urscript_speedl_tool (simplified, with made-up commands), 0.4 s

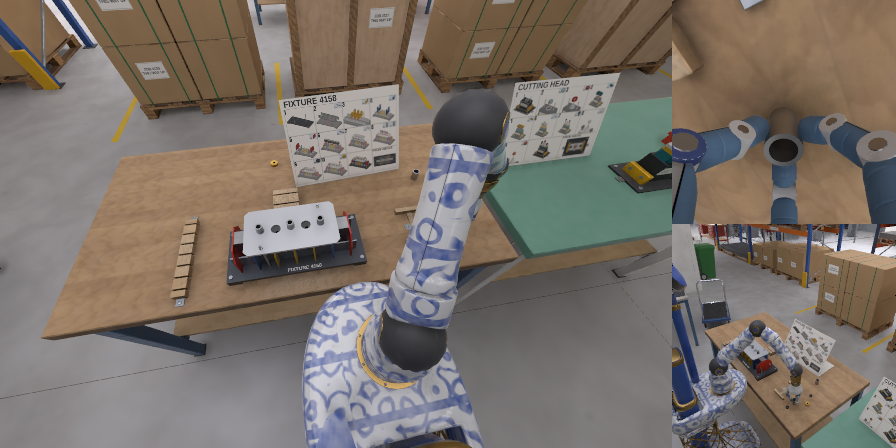R 387 682 459, 1 100 0, 70 0 71, 22, tips 0 -20 147, 17 10 147, -15 9 147. Base. Camera 715, 0 83 55, 100 0 0

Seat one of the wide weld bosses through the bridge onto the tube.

speedl(in_tool([0.000, 0.000, -0.014, 0.00, 0.00, 0.00]), a=5)
rq_move(246)
set_thumb([0.000, 0.015, -0.008])
set_index([-0.018, -0.010, -0.012])
set_middle([0.017, -0.009, -0.009])
set_base([0.000, 0.000, 0.000])
